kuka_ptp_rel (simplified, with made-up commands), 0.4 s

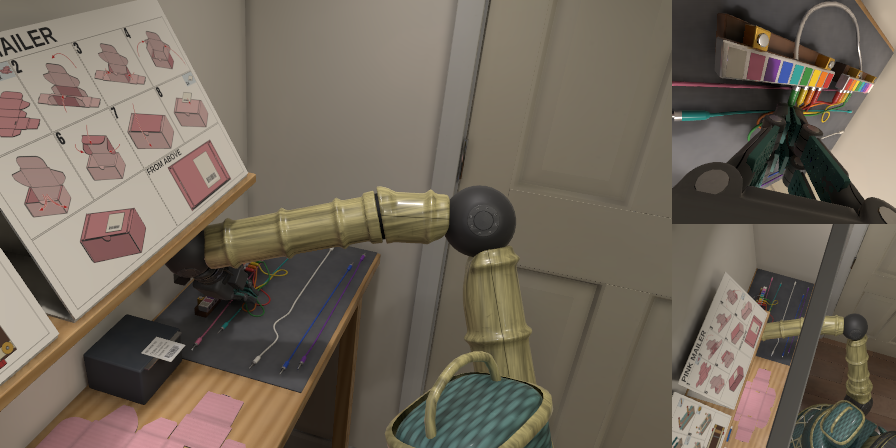R joints 153 16 44 97 -65 -97 23, 706 -157 36, 18 -62 -76, 36 -68 64, 1. Torso joints 98. Base. Camera -119 454 763, 60 -63 -48, -70 -71 6

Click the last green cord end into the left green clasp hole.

PTP_REL {A1 -0.26, A2 -0.28, A3 -0.05, A4 -0.52, A5 0.00, A6 0.03, A7 -0.20}
GRIP(0.0)
